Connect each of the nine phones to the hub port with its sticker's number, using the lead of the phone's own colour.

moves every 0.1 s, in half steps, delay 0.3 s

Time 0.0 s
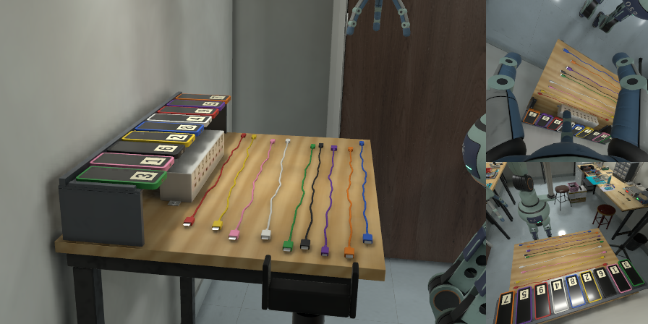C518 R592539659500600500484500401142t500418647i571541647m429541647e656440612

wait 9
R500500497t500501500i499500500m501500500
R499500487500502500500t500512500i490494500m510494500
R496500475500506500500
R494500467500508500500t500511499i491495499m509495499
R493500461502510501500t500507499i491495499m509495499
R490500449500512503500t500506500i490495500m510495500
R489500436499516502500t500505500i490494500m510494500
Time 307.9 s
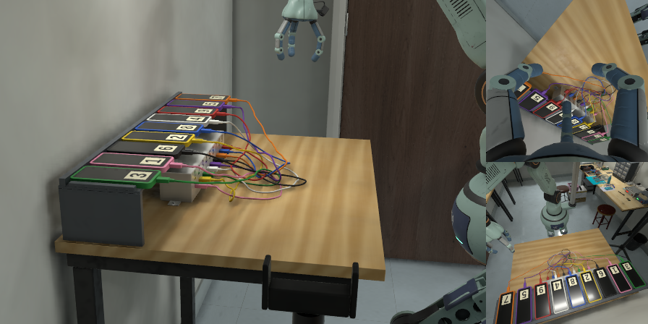C518 R540555657495600500516501401087t500449647i545526647m455525646e600481595

R514490490
hold
hold
hold
hold
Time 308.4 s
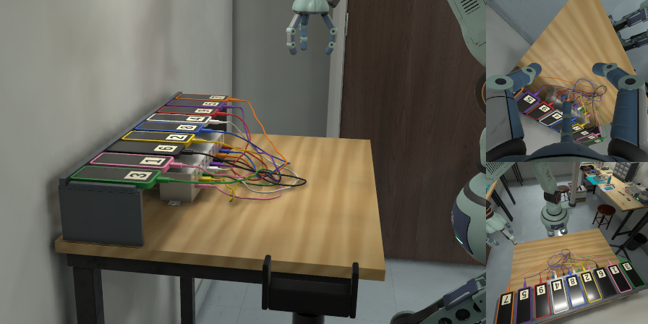C518 R546551653499600500516500401088t500448647i545526647m455526646e605477589

hold
hold
hold
hold
hold
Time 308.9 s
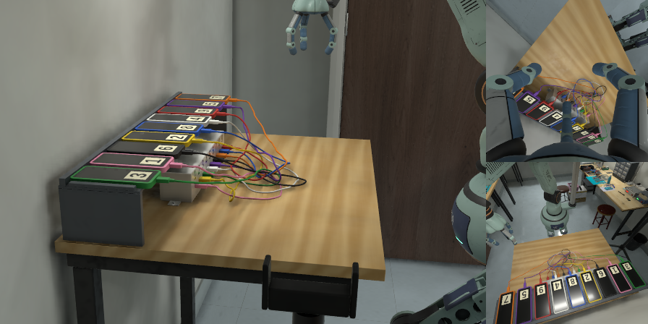C518 R546551653499600500516500401088t500448647i545526647m455526646e605477589

hold
hold
hold
hold
hold
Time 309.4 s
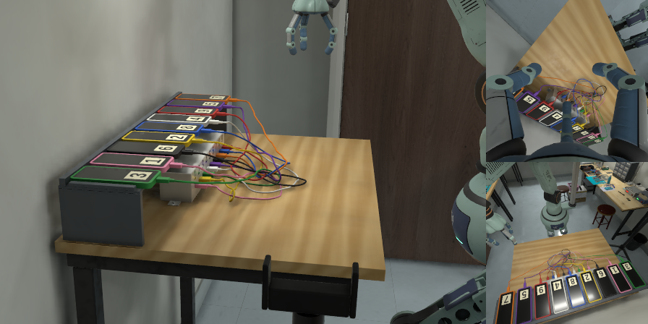C518 R546551653499600500516500401088t500448647i545526647m455526646e605477589

done
